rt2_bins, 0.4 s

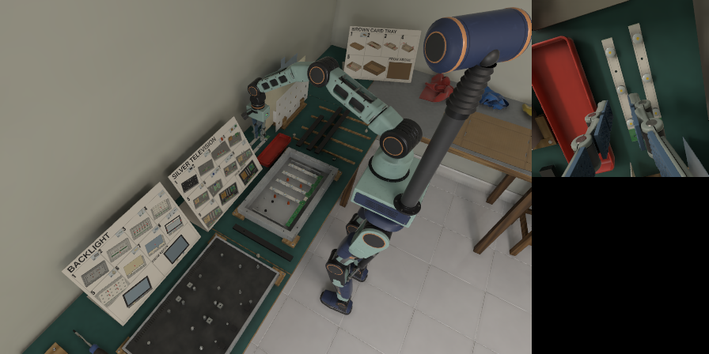R 664 -79 71, -1 0 -100, 100 -1 -1, 24. Base. Camera -35 966 1226, 34 -55 -76, -84 -54 0

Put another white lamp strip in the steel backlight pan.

0 130 126 112 129 127 131 211 128 128 128
